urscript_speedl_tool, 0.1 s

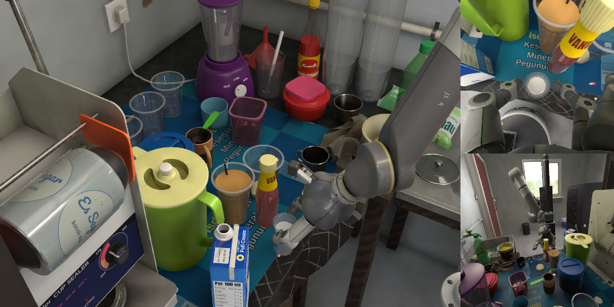R 95 815 677, -52 82 26, 45 0 90, 55, tips 0 -40 176, 30 125 157, 0 38 178, -30 125 157. Camera 900, -2 67 74, 100 3 0

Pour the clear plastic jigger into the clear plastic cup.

speedl(in_tool([0.000, 0.000, 0.000, 0.00, 0.00, 0.00]), a=5)
rq_move(177)
set_thumb([0.000, 0.009, 0.000])
set_index([0.000, 0.000, 0.000])
set_middle([0.000, -0.010, 0.000])
set_ring([0.000, 0.000, 0.000])
